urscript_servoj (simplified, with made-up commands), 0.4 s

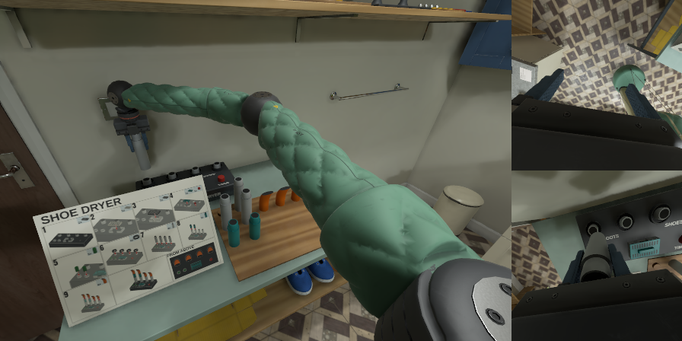R joints 94 21 -93 59 -89 87 -133, 1035 -127 258, 9 -1 -100, -17 -99 0, 40. L joints 20 117 -7 102 118 -98 8, 528 694 538, 0 0 -100, 0 -100 0, 110. Torso joints 678. Base. Head -35 33. Camera 136 -46 657, 68 -49 -54, -58 -81 1
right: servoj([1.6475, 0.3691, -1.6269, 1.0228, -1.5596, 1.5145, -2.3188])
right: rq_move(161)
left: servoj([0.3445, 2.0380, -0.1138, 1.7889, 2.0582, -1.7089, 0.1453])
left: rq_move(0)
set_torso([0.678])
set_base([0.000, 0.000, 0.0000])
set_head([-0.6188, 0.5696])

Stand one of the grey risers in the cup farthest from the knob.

right: servoj([1.6146, 0.3306, -1.6354, 0.9614, -1.5800, 1.4741, -2.3391])
right: rq_move(188)
left: servoj([0.3468, 2.0383, -0.1144, 1.7909, 2.0591, -1.7090, 0.1469])
set_head([-0.6177, 0.5697])
